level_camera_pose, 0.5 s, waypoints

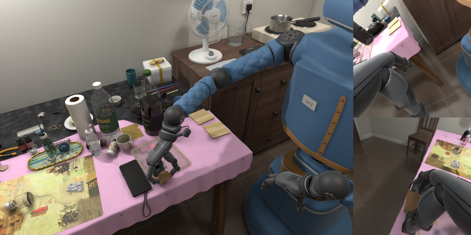R -73 681 518, 24 90 -36, -89 5 -46, 28, tips 17 17 108, 27 77 109, 6 45 66, -13 41 58. L 330 721 463, 0 100 0, 52 0 -85, 96, tips 17 13 122, 29 -106 123, 6 -107 125, -18 -107 121. Camera 720, -3 62 78, 100 5 0
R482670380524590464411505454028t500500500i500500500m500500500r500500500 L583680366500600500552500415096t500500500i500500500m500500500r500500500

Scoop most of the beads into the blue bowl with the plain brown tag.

R482672380524590464411505454013t500503499i499495499 L582680366500600500552500415096
